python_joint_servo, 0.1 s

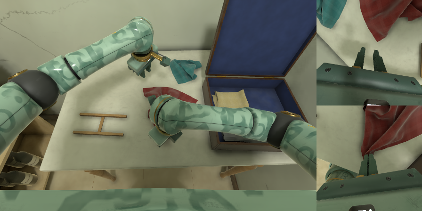R joints 52 18 -80 118 88 -131 92, 329 -27 56, 14 0 -99, 69 -72 10, 1. L joints 69 12 -68 76 82 -108 -38, 576 53 113, 27 0 -96, -75 63 -21, 23. Torso joints 345. Base. Head 0 58. Camera 132 0 567, 53 0 -85, 0 -100 0
right.servo_j([0.902, 0.315, -1.392, 2.058, 1.542, -2.282, 1.609])
right.gripper.move(0.001)
left.servo_j([1.211, 0.209, -1.193, 1.327, 1.427, -1.882, -0.669])
left.gripper.move(0.023)
torso.move(0.345)
base.move(0.000, 0.000, 0.000)
head.move(0.001, 1.012)

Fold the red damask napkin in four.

right.servo_j([0.901, 0.312, -1.393, 2.060, 1.540, -2.280, 1.606])
right.gripper.move(0.003)
left.servo_j([1.213, 0.207, -1.195, 1.328, 1.429, -1.883, -0.684])
